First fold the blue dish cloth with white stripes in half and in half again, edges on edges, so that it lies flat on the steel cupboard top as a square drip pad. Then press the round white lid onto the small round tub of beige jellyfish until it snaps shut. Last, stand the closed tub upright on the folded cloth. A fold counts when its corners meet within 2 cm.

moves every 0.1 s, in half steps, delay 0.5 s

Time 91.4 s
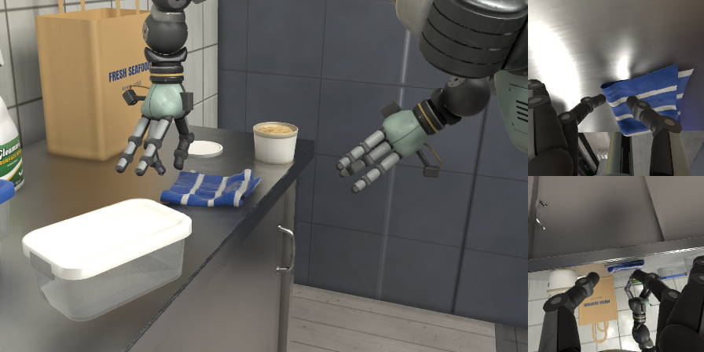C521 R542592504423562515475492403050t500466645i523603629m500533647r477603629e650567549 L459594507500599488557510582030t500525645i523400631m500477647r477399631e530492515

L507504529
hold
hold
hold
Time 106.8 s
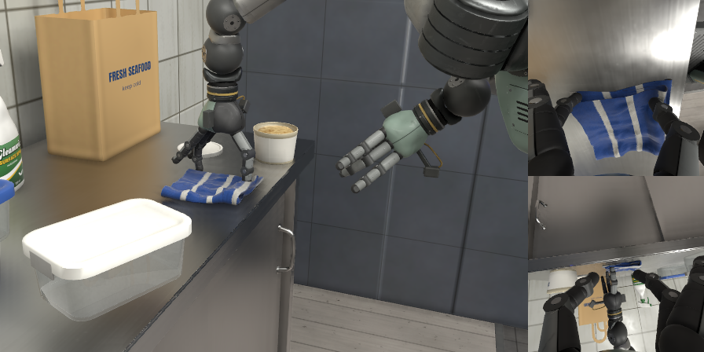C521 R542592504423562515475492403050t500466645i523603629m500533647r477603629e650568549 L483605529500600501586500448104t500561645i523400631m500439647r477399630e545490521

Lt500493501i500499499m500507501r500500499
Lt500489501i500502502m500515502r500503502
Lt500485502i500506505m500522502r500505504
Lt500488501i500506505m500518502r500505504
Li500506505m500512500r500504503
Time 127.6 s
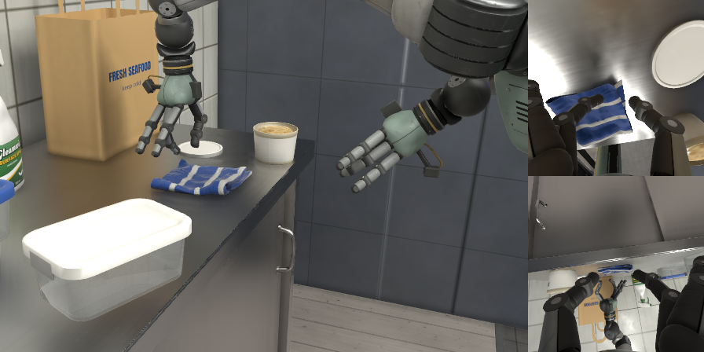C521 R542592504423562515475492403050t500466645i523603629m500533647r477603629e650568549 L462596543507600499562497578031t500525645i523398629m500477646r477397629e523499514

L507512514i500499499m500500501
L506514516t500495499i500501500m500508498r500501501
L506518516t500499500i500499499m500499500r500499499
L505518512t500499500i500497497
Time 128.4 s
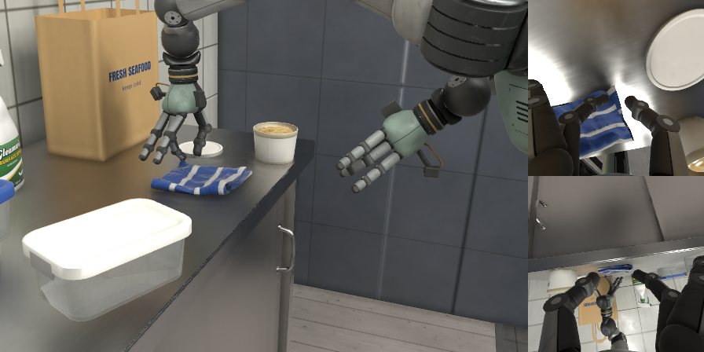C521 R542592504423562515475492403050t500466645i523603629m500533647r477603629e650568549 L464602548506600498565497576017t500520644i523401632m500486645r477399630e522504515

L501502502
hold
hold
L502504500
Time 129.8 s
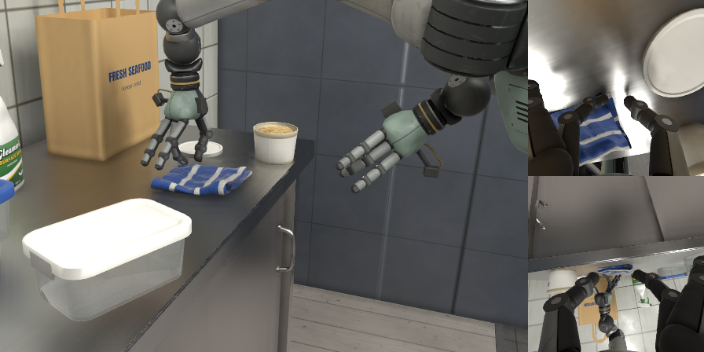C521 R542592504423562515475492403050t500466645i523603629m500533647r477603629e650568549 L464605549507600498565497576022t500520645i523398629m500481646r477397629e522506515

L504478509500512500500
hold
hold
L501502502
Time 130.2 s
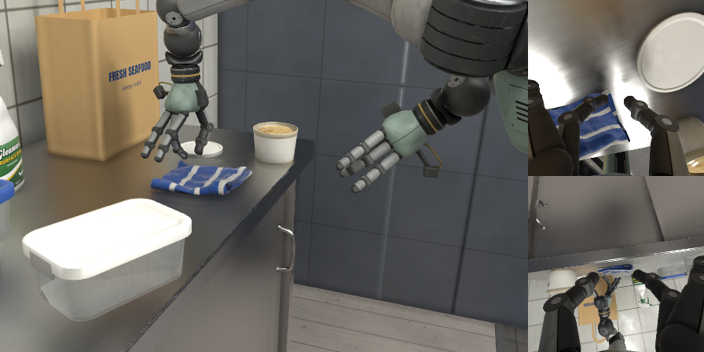C521 R542592504423562515475492403050t500466645i523603629m500533647r477603629e650568549 L465599551506600498569497572022t500521645i523398629m500481647r477397629e522503514

hold
L501506496
L495514486
L492520484
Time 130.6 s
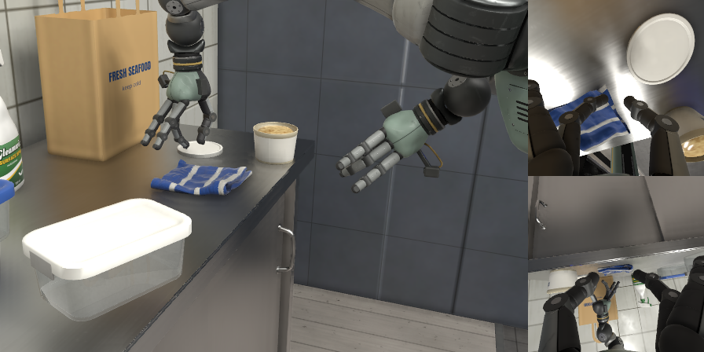C521 R542592504423562515475492403050t500466645i523603629m500533647r477603629e650568549 L465596552506600498573497569022t500521645i523398629m500481647r477397629e522502514

L493522488
L497524497
L499524504
L498522508
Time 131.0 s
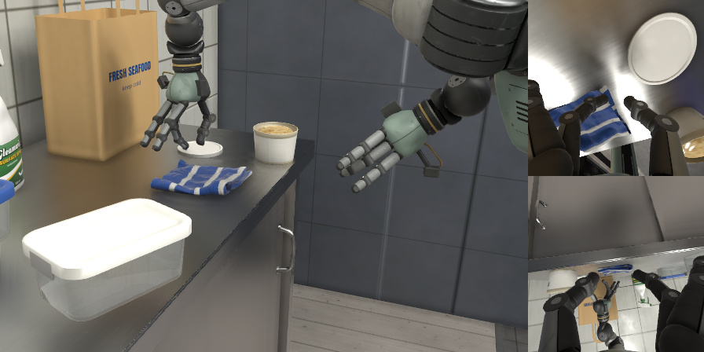C521 R542592504423562515475492403050t500466645i523603629m500533647r477603629e650568549 L465597550506600498573497569022t500521645i523398629m500481647r477397629e522502514

L499520506
L499516504
hold
L503502503
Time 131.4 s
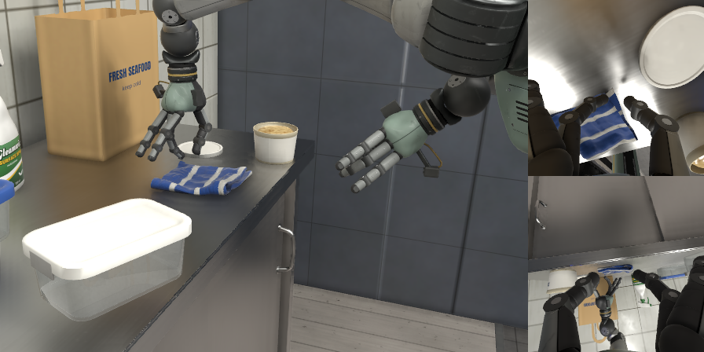C521 R542592504423562515475492403050t500466645i523603629m500533647r477603629e650568549 L463602549506600498573497569022t500521645i523398629m500481647r477397629e521505514

Lm500500499
hold
hold
hold
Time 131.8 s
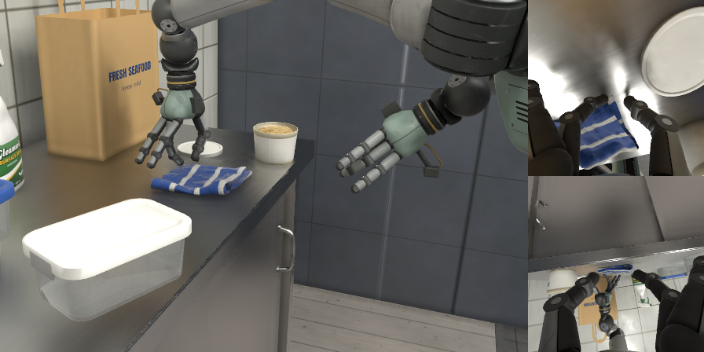C521 R542592504423562515475492403050t500466645i523603629m500533647r477603629e650568549 L462605549506600498572497569022t500521645i523398629m500481647r477397629e520508514

L502502500
L502504500
hold
L501504502
Lm500499501
hold
L503504503
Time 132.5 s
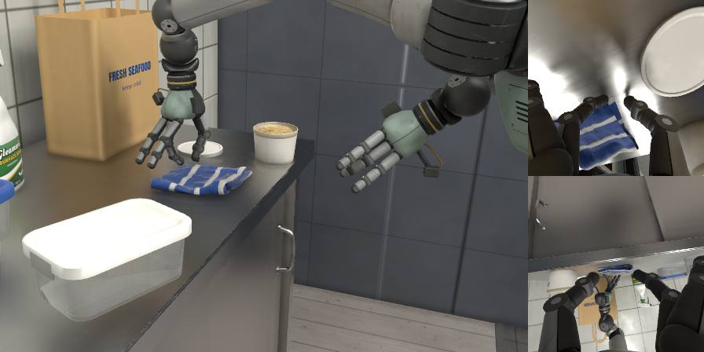C521 R542592504423562515475492403050t500466645i523603629m500533647r477603629e650568549 L462605549506600498572497569022t500521645i523398629m500481646r477397629e520508514

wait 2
L503486505m500498501
L506470510500504500500
L512462519500514500500m500499500
L516462529500522500500m500501500
L513470530502524500500
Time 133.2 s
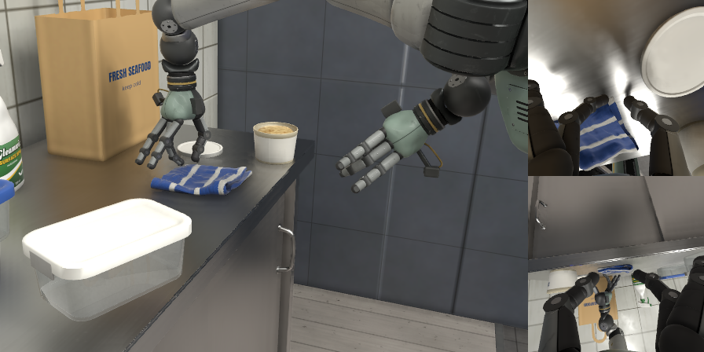C521 R542592504423562515475492403050t500466645i523603629m500533647r477603629e650568549 L462605550506600498572497569021t500521645i523398629m500482646r477397629e520508514

L512480526502522499500
L509492514500512498500
hold
hold
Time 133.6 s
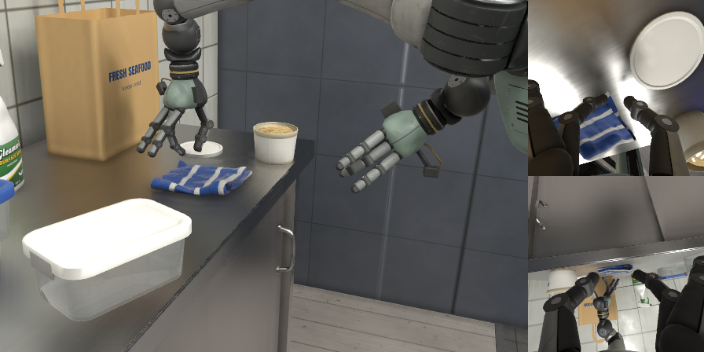C521 R542592504423562515475492403050t500466645i523603629m500533647r477603629e650568549 L464597553506600497578497562023t500521645i523398629m500480647r477397629e521505514

hold
hold
L503500503502502500500t500502501m500498500
L503502505502504500500t500505501m500495500
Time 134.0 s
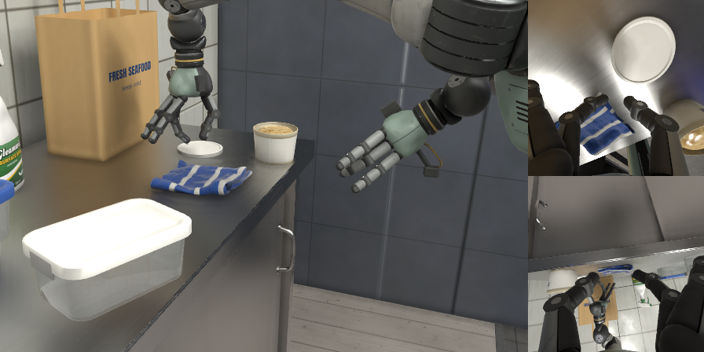C521 R542592504423562515475492403050t500466645i523603629m500533647r477603629e650568549 L466595556506600498584496553022t500521645i523398629m500481647r477397629e520505513

L502502507502504500500t500508500m500491500
L501504506504506501500t500511500m500489500
L500502508506508501500t500512500m500489500
L502502511508508502500t500512500m500489500
L503504513508508502500t500512500m500489500
L503504515510510502500t500513500m500488500
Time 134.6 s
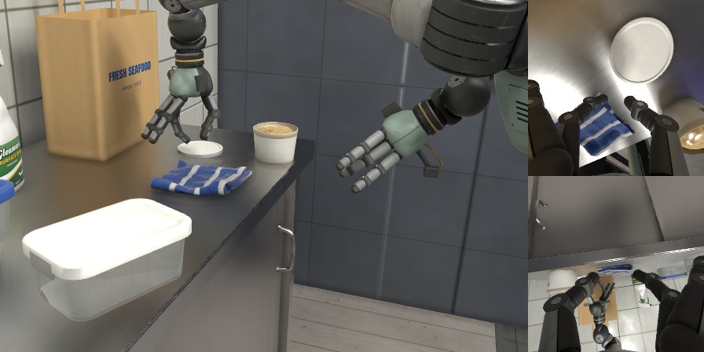C521 R542592504423562515475492403050t500466645i523603629m500533647r477603629e650568549 L466595557506600499585495552027t500523645i523398629m500478647r477397629e520505514

L501504513509512504500t500513500m500488500
L501504513509512504500t500513500m500488500
L503504515510510502500t500513499m500488499
L501504515510510502500t500512499m500488499
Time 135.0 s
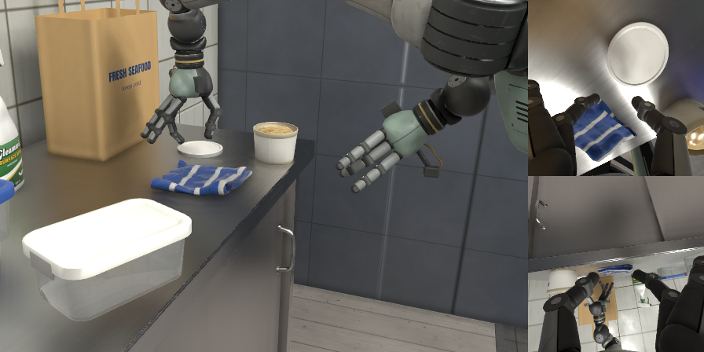C521 R542592504423562515475492403050t500466645i523603629m500533647r477603629e650568549 L465595559505600504588494547053t500536645i523398629m500465647r477397629e522504515

L501504513507512504500t500512500m500488500
L501504513509512504500t500513500m500489500
L503504515509510504500t500509500
L503504515509510504500
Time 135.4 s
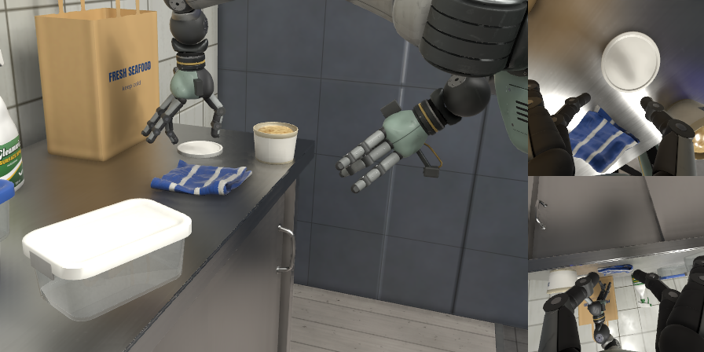C521 R542592504423562515475492403050t500466645i523603629m500533647r477603629e650568549 L465595562503599510592493539082t500550645i523398629m500451647r477397629e525504517

L503504515509512504500
L501504515509512504500
L501504513509510506500
L501504513509510506500
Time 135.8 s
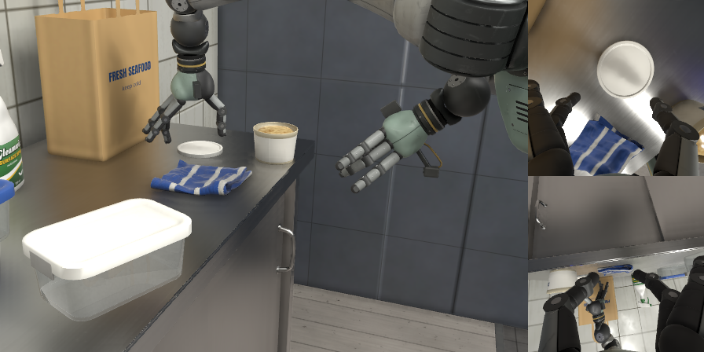C521 R542592504423562515475492403050t500466645i523603629m500533647r477603629e650568549 L465596564502598517595493530111t500564645i523398629m500436647r477397629e527504518

L503504515507510504500
L503504515507510504500
L501504513509510506500
L502504511507508506500
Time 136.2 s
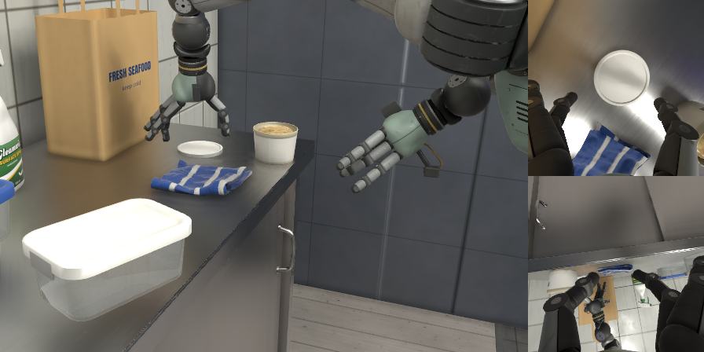C521 R542592504423562515475492403050t500466645i523603629m500533647r477603629e650568549 L465596567500597524598494521115t500567645i523398629m500435647r477397629e529505519

L502504511505508503500
L500502510505506503500
L501502506503504503500
L503502505
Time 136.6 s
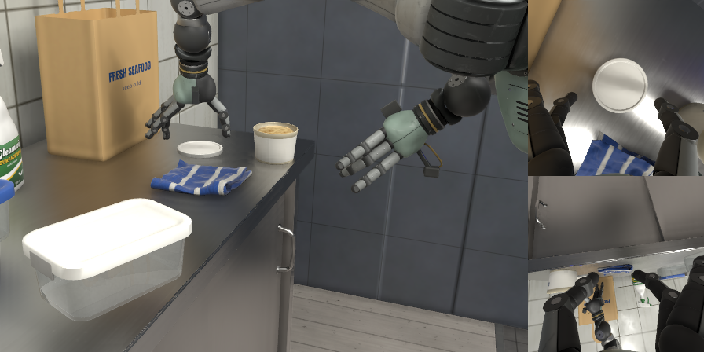C521 R542592504423562515475492403050t500466645i523603629m500533647r477603629e650568549 L465597570499595530599497513116t500568645i523398629m500435647r477397629e531505520

L501502504502502500500
L501502502
hold
hold
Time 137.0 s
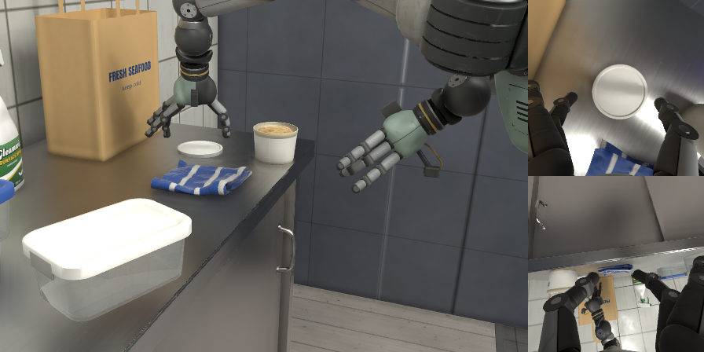C521 R542592504423562515475492403050t500466645i523603629m500533647r477603629e650568549 L465597572497594534600500508116t500568645i523398629m500435647r477397629e532506521

L503504503
L507516506
L511530507498498500500
L512536509
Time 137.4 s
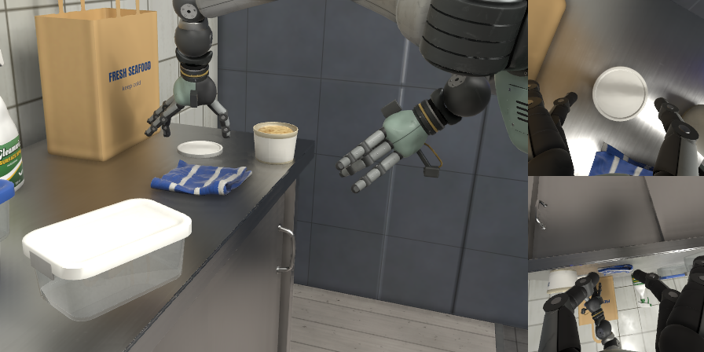C521 R542592504423562515475492403050t500466645i523603629m500533647r477603629e650568549 L465597572498593536600500507116t500568645i523398629m500435647r477397629e532506521

L512534509
L509524506
L505512503
L503508503
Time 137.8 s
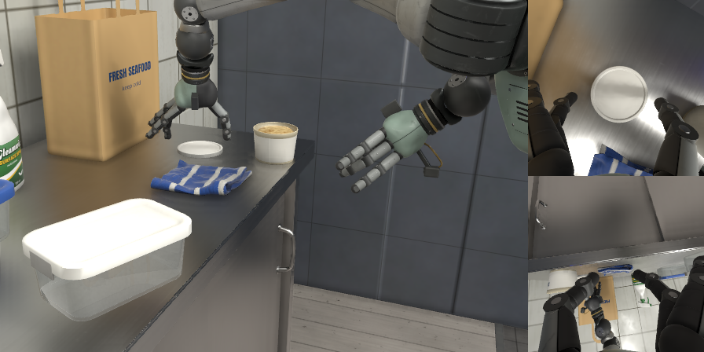C521 R542592504423562515475492403050t500466645i523603629m500533647r477603629e650568549 L466600573497594535600500508116t500568645i523398629m500435647r477397629e532508521

L501510502t500499500
hold
hold
Lt500497500m500502500
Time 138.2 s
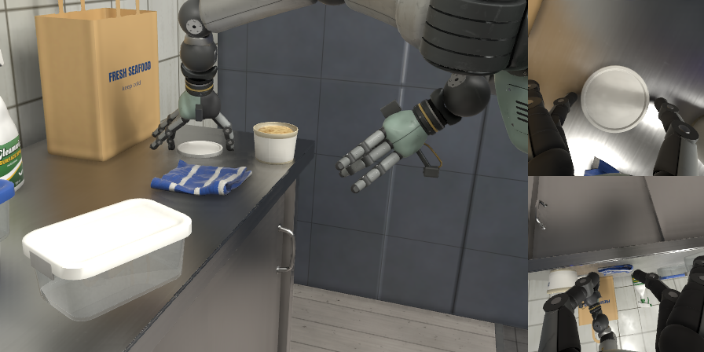C521 R542592504423562515475492403050t500466645i523603629m500533647r477603629e650568549 L467605574497594535600500508116t500568645i523398629m500435647r477397629e533511522

L501510502t500494500m500505500
hold
L502510500m500507501
Lt500494501m500507501
Lm500507501
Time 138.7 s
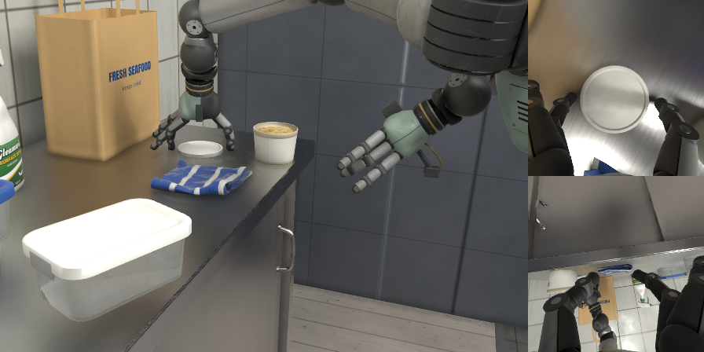C521 R542592504423562515475492403050t500466645i523603629m500533647r477603629e650568549 L467606574498594535600500508115t500567644i523398629m500435646r477397629e532511522

Lm500507501
L500512502m500507501
Lt500494501m500508501
L502510500
Lm500508501
L502512500t500494501m500508501
hold
Lt500494501m500508501
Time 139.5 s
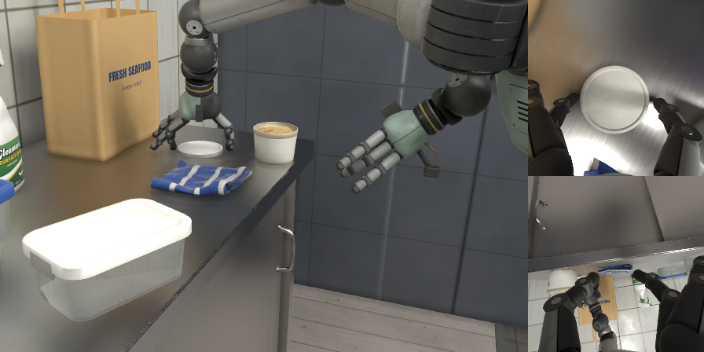C521 R542591504423562515475492403050t500466645i523603629m500533647r477603629e650568549 L467605574498593535600500508110t500566644i523398629m500438646r477397629e532511522

L501510502t500494501m500508501
Lt500494501
Lt500494501m500508501
L502512500t500497501m500503501
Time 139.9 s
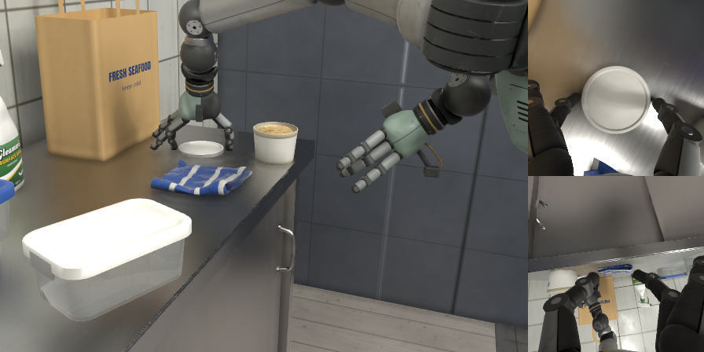C521 R542591504423562515475492403050t500466645i523603629m500533647r477603629e650568549 L467605574498593535600500508106t500564644i523398629m500441646r477397629e532511522

Lt500495502i500501501m500509502r500502502
Lt500492502i500506505m500513502r500504504
Lr500506505
L501502502i500506505r500506505
L501504502i500506505r500506505e486488490
Lt500492501i500507505r500506505e477474484
Li500507505r500507505e472472481
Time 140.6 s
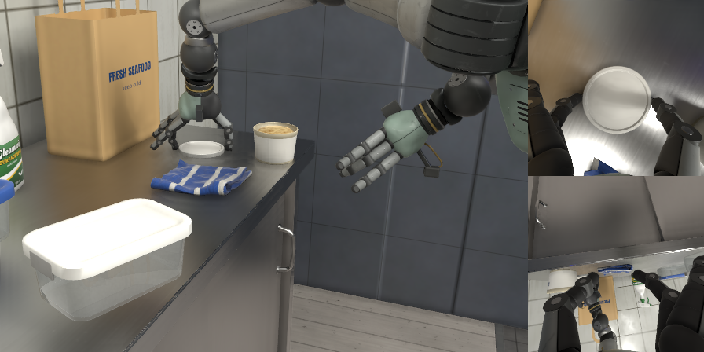C521 R542591504423562515475492403050t500466645i523603629m500533647r477603629e650568549 L467605574497593535600500508103t500563644i523398630m500443646r477398630e532511522

Le470476480
Li500504503e470476478
L502502500m500512501r500503502e474480481
L504490501i500501500r500504502e488490491
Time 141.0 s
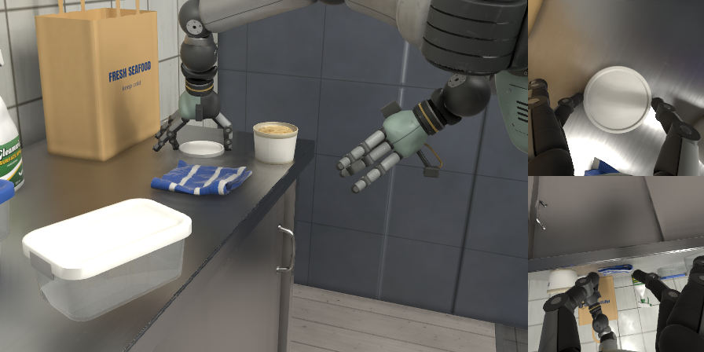C521 R542592504423562515475492403050t500466645i523603629m500533647r477603629e650568549 L467605574497594535600500508101t500562645i523406636m500445646r477405635e531508521

L504472501i500498499e499492498
L503454503
L503438503r500503501
L506420501r500504502
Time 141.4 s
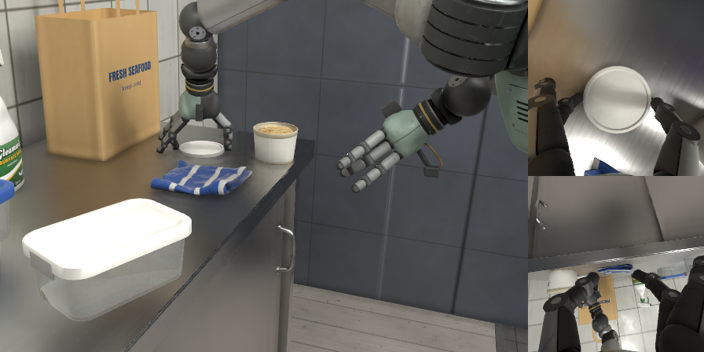C521 R542592504423562515475492403050t500466645i523603629m500533647r477603629e650568549 L467605574497594535600500508100t500562645i523412640m500444646r477411640e528502518

L516412500
L543424494e533442490
L569442488e557442495
L589472482e573456503
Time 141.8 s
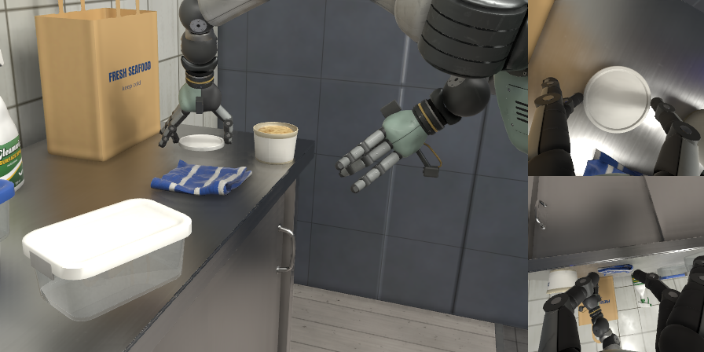C521 R542592504423562515475492403050t500466645i523603629m500533647r477603629e650568549 L467598574497594535600500508100t500562645i523413641m500444647r477415642e531496517

L597494480e579468507
L600504479
L598508479
L593514480e569484496
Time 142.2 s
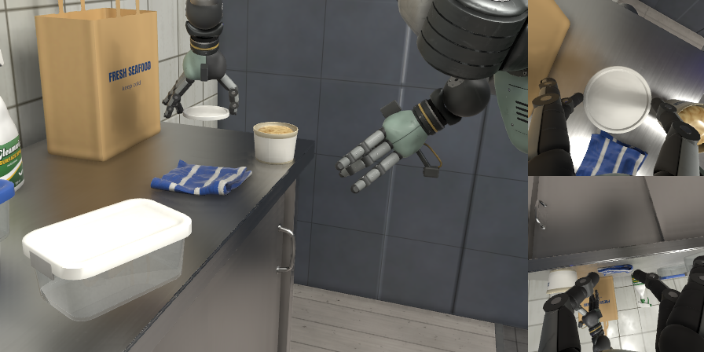C521 R542592504423562515475492403050t500466645i523603629m500533647r477603629e650568549 L473580572497594535600500508100t500562645i523412641m500444647r477419644e541483516

L572516485e543484492
L532508493
hold
L499504504
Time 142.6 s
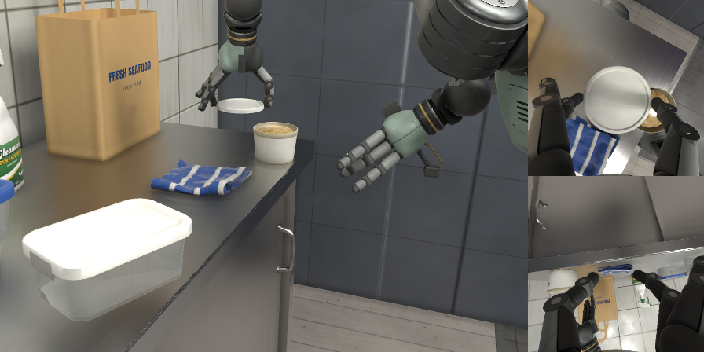C521 R542592504423562515475492403050t500466645i523603629m500533647r477603629e650568549 L494578567497594535600501508100t500562645i523412641m500444647r477419644e562477518

hold
hold
hold
L503500503
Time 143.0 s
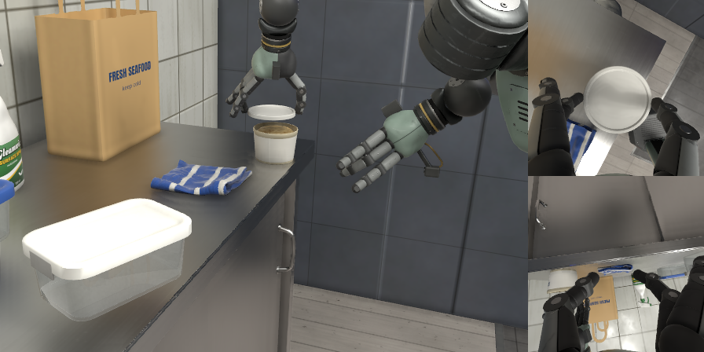C521 R542591504423562515475492403050t500466645i523603629m500533647r477603629e649568549 L506580564497594535600501508100t500562645i523412641m500444647r477419644e569475517

L503502503
hold
hold
hold
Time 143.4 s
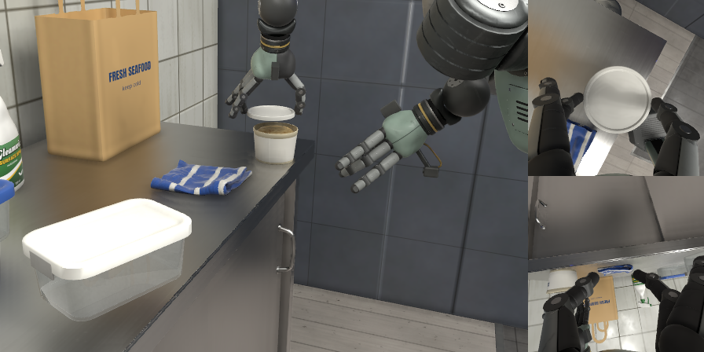C521 R542592504423562515475492403050t500466645i523603629m500533647r477603629e650568549 L506580564497594535600500508100t500562645i523412641m500444647r477419644e569475517

L506510501500512500500
L510520500500524500500
L510524500500526500500
L510522500500524498500
L508514500500514498500
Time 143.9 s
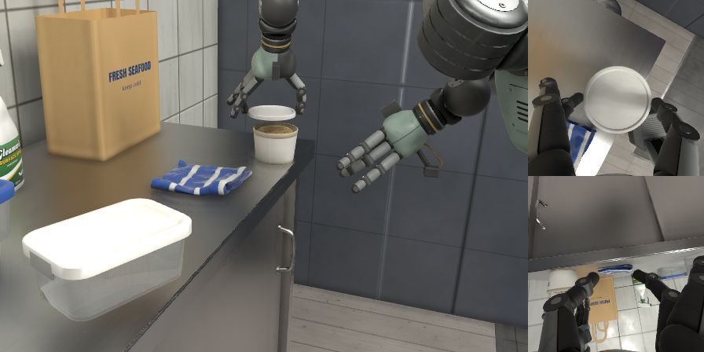C521 R542592504423562515475492403050t500466645i523603629m500533647r477603629e650568549 L506580564497594535600500508100t500562645i523412641m500444647r477419644e569475517

L504504501500506500500
hold
hold
hold
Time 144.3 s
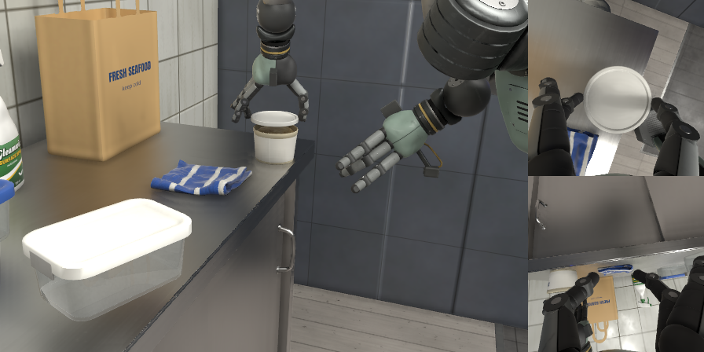C521 R542592504423562515475492403050t500466645i523603629m500533647r477603629e650568549 L508585564504594535599500490100t500562645i523412641m500444647r477419644e566478519

hold
L499504504
hold
hold
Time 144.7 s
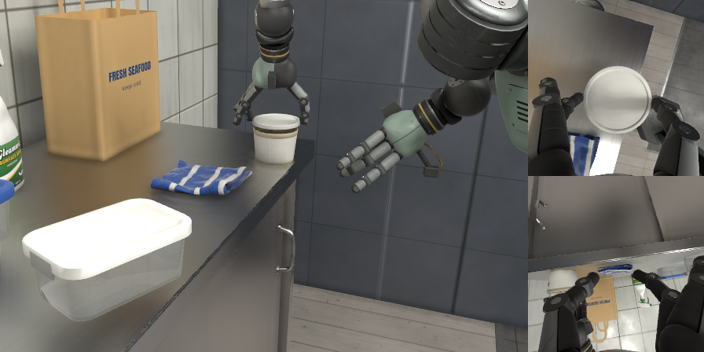C521 R542592504423562515475492403050t500466645i523603629m500533647r477603629e650568549 L509585563505594535599500487100t500562645i523412641m500444647r477419644e566478519

hold
L501504502
L501510502
L501514502
L501514502
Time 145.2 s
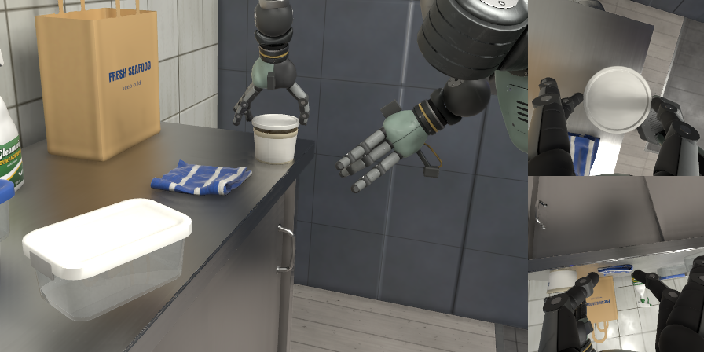C521 R542592504423562515475492403050t500466645i523603629m500533647r477603629e650568549 L509585564505594535599500487100t500562645i523412641m500444647r477419644e565479519

L501510504
L501508506
L499506504
L498506501
L498506500
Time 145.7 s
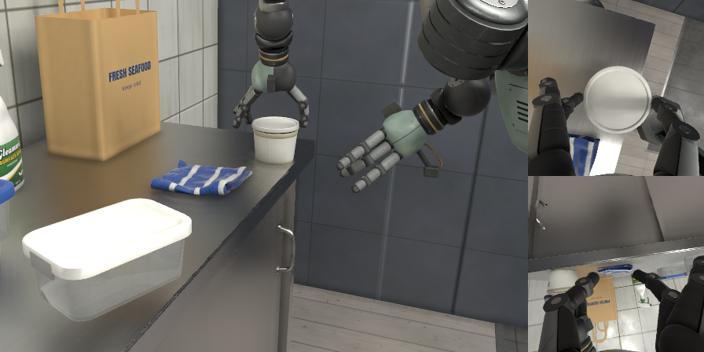C521 R542592504423562515475492403050t500466645i523603629m500533647r477603629e650568549 L508587564505594535599500487100t500562645i523412641m500444647r477419644e565480520

L500506498
L504504499
L506504501
L507506504
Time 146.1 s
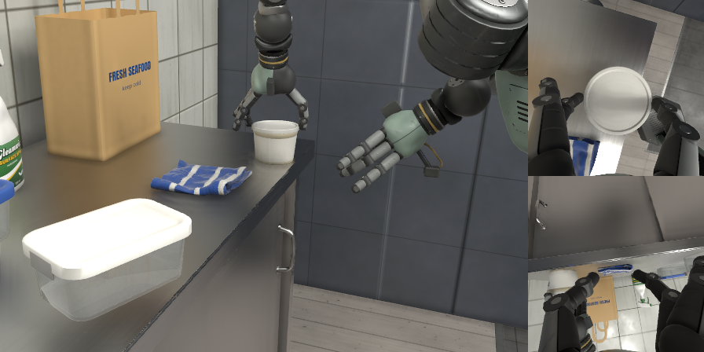C521 R542591504423562515475492403050t500466645i523603629m500533647r477603629e650568549 L508588564505594535599500487100t500562645i523412641m500445647r477419644e564481520

L505506505
L502506507
L501506506
hold
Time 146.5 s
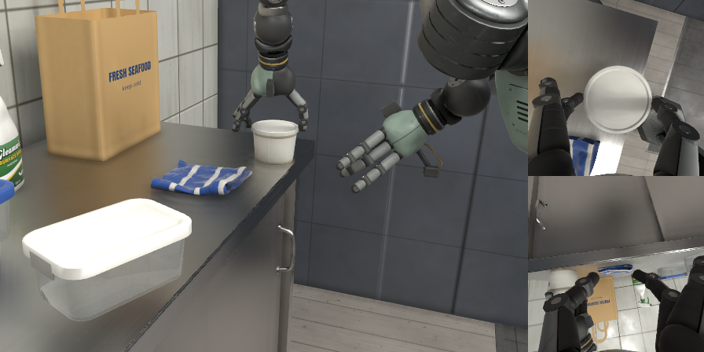C521 R542592504423562515475492403050t500466645i523603629m500533647r477603629e650568549 L508589563505594535599500487100t500562645i523412641m500445647r477419644e565481520

L501506502
hold
L501506502
hold
hold
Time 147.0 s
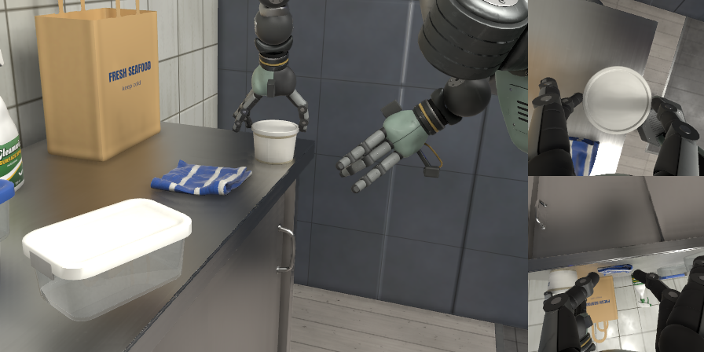C521 R542592504423562515475492403050t500466645i523603629m500533647r477603629e650568549 L508589564505594535599500487100t500562645i523412641m500444646r477419644e565481520

L501502502t500496501i500499499m500506501
L501504502t500501500i500499500m500500501
Lm500499500
Li500499499
Lt500501500m500499500
Lt500501500i500501501
Lt500504501i500502502m500497500
Li500498499m500496500r500496498
Lt500503500i500491494m500494500r500488493
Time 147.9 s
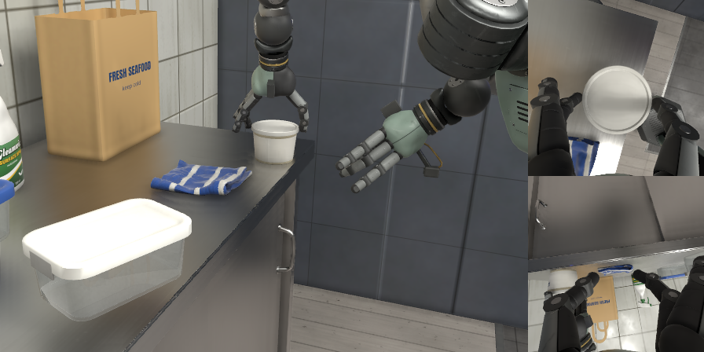C521 R542592504423562515475492403050t500466645i523603629m500533647r477603629e650568549 L508589564505594535599500487103t500563645i523412641m500442647r477419644e565481520

Li500492495r500486492
Li500495496r500487491
Lt500499500i500495496r500490492
L501496502i500492493r500493494
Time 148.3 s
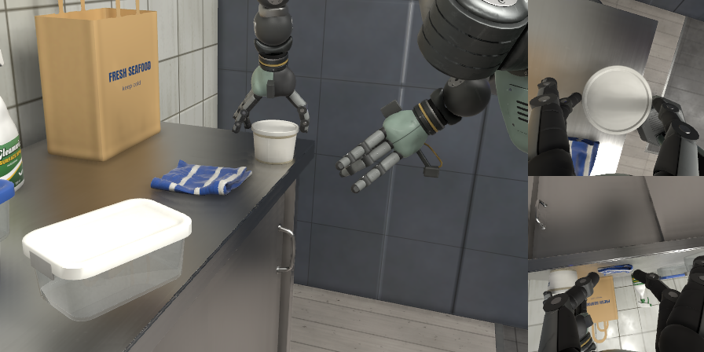C521 R542592504423562515475492403050t500466645i523603629m500533647r477603629e650568549 L508589564505594535599500487110t500567645i523412641m500440647r477418643e565481520

L501486502i500493494r500495496
L501478502
L501476502r500499499
L501482504
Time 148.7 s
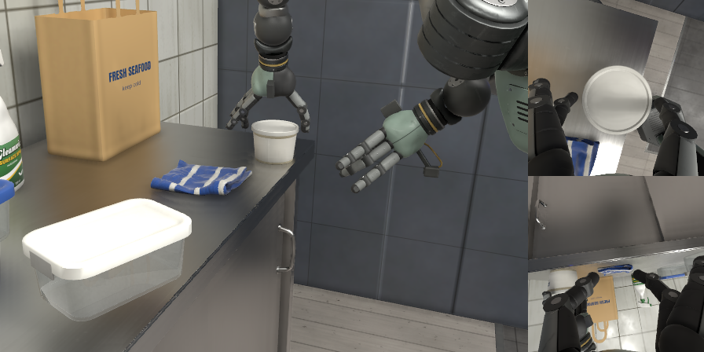C521 R542592504423562515475492403050t500466645i523603629m500533647r477603629e650568549 L508589564505594535599500487115t500568645i523405635m500435647r477403634e565481520

hold
Lr500497497
hold
hold
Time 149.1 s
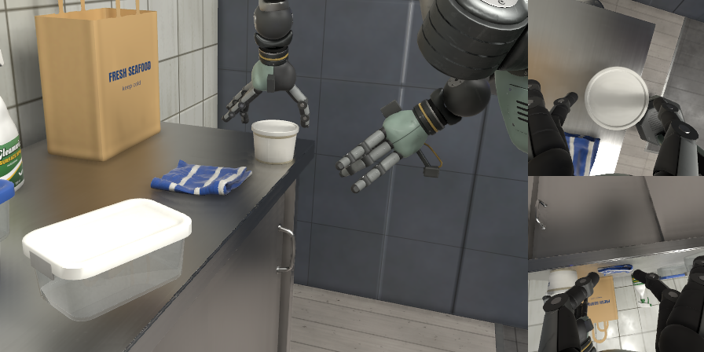C521 R542592504423562515475492403050t500466645i523603629m500533647r477603629e650568549 L508585563505594535599500487114t500566645i523398630m500435647r477398629e566479519

Lt500497500m500503500r500497498
L504502501t500493500m500507500
L504504501t500490500m500510500
L503504503t500490500m500511500
L503504503m500511500
L503504503t500494500m500505500
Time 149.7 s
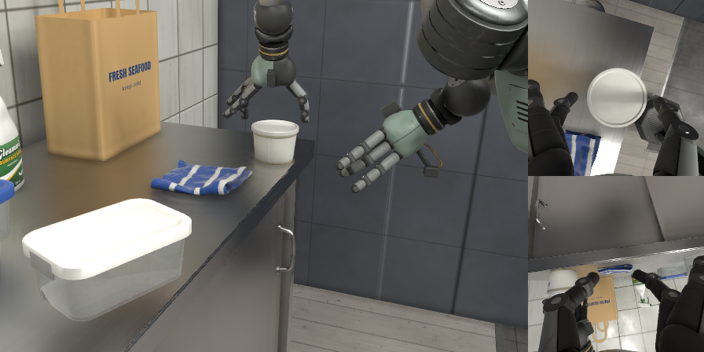C521 R542592504423562515475492403050t500466645i523603629m500533647r477603629e650568549 L508584564505594535599500487113t500566645i523398630m500435647r477400631e566478519

L504504501t500494500m500504500
L504504501t500503500m500503500
L504504501t500500501i500503503m500510500r500503503
L503506503500498500500t500500499i500499500m500501500r500499500
